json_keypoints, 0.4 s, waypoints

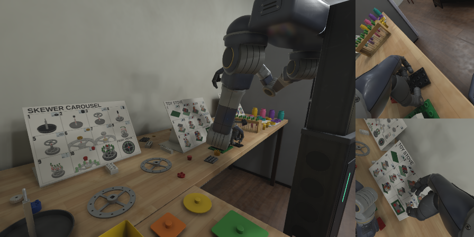R 456 -96 354, 0 0 -100, 68 74 0, 38, tips 15 20 125, 24 73 126, 6 73 126, -10 40 66, -22 39 59. L 348 -155 6, 0 0 -100, -8 100 0, 25, tips 17 -19 107, 16 -75 108, 6 -44 74, -10 -40 66, -21 -39 59. Base. Camera -285 678 373, 83 -52 -21, -53 -85 2
{"right": {"points": [456.0, -95.7, 473.6, 436.1, -117.4, 353.6, 475.4, -74.7, 353.5], "thumb": [14.7, 20.2, 124.5], "index": [23.8, 73.4, 125.6], "middle": [6.2, 73.0, 125.5], "ring": [-10.2, 40.0, 65.8], "little": [-21.6, 38.7, 59.2]}, "left": {"points": [348.1, -155.9, 125.7, 346.4, -132.8, 5.8, 350.3, -178.1, 5.6], "thumb": [16.6, -18.9, 106.6], "index": [16.2, -74.6, 108.0], "middle": [6.3, -44.1, 73.9], "ring": [-9.6, -39.8, 66.0], "little": [-21.3, -38.9, 59.5]}, "base": [0.0, 0.0, 0.000]}

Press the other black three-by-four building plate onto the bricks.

{"right": {"points": [456.2, -95.5, 473.4, 436.3, -117.4, 353.5, 475.6, -74.6, 353.3], "thumb": [14.7, 20.3, 124.5], "index": [23.8, 73.3, 125.6], "middle": [6.1, 73.0, 125.5], "ring": [-10.3, 40.8, 64.9], "little": [-20.9, 38.8, 58.4]}, "left": {"points": [347.8, -156.3, 123.2, 346.4, -136.1, 3.3, 349.8, -175.4, 3.1], "thumb": [16.6, -23.4, 106.6], "index": [17.2, -69.6, 108.0], "middle": [6.0, -44.3, 74.0], "ring": [-9.6, -40.0, 65.5], "little": [-20.9, -39.1, 59.0]}}
